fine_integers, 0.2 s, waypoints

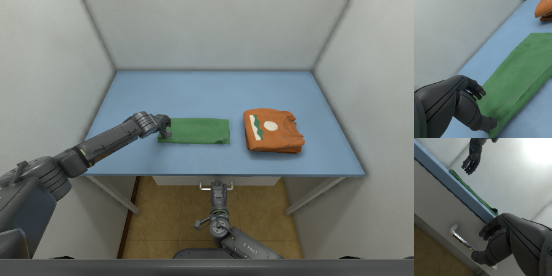R 390 -30 748, 50 0 -86, 86 0 50, 31, tips 12 18 105, 17 61 106, 3 61 105, -10 62 103, -23 63 92. L 614 177 867, 8 -2 -100, -98 17 -8, 47, tips 12 -9 105, 18 -69 105, 4 -69 105, -11 -69 102, -23 -71 92. Base. Head 0 54. Camera 126 1 1499, 58 0 -82, 0 -100 0
39010,-3019,74790,19228,19251,5225,3058,1245,1791,10469,1741,6105,10571,326,6114,10536,-1047,6164,10258,-2273,6266,9178,61357,17718,86745,-19938,23631,-960,4691,1243,-945,10487,1783,-6903,10536,371,-6889,10525,-1070,-6946,10246,-2341,-7093,9155,0,0,0,-4,9512

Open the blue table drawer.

39387,-3072,74138,19227,19253,5223,3046,1258,1767,10471,1738,6111,10569,330,6067,10530,-1044,6170,10254,-2280,6281,9178,61369,17716,86749,-19938,23631,-963,4694,1254,-921,10486,1778,-6864,10535,375,-6896,10521,-1067,-6965,10248,-2342,-7100,9155,22,-7,0,0,9513
